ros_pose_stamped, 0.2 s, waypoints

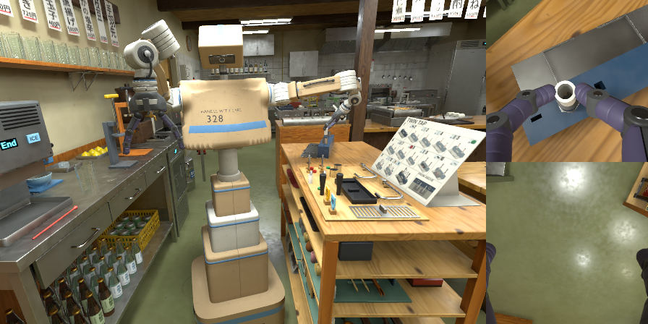R 489 -283 1139, 0 0 -100, 0 100 0, 126, tips 0 -74 146, 0 74 147. L -130 640 1023, -57 -31 -76, -47 88 0, 14, tips 0 14 146, 0 -16 146. Base. Camera 1200 -194 1296, -93 21 -30, 23 97 -4
right_pose: {position: {x: 0.4889, y: -0.2828, z: 1.1392}, orientation: {x: 0.001, y: -1.000, z: 0.000, w: 0.001}}
right_gripper: {position: 0.1261}
right_thumb: {thumb_x: 0.0000, thumb_y: -0.0744, thumb_z: 0.1461}
right_index: {index_x: 0.0000, index_y: 0.0736, index_z: 0.1467}
left_pose: {position: {x: -0.1295, y: 0.6401, z: 1.0234}, orientation: {x: 0.229, y: -0.911, z: 0.084, w: 0.333}}
left_gripper: {position: 0.0137}
left_thumb: {thumb_x: 0.0000, thumb_y: 0.0139, thumb_z: 0.1457}
left_index: {index_x: 0.0000, index_y: -0.0164, index_z: 0.1460}
base: {forward: 0.0000, left: 0.0000, turn_left: 0.000}

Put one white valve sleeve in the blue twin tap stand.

right_pose: {position: {x: 0.4885, y: -0.2827, z: 1.1394}, orientation: {x: 0.001, y: -1.000, z: 0.000, w: 0.002}}
left_pose: {position: {x: -0.1300, y: 0.6401, z: 1.0225}, orientation: {x: 0.229, y: -0.911, z: 0.083, w: 0.332}}
left_gripper: {position: 0.0000}
left_thumb: {thumb_x: 0.0000, thumb_y: 0.0015, thumb_z: 0.1407}
left_index: {index_x: 0.0000, index_y: 0.0016, index_z: 0.1383}
base: {forward: -0.0001, left: 0.0000, turn_left: 0.000}
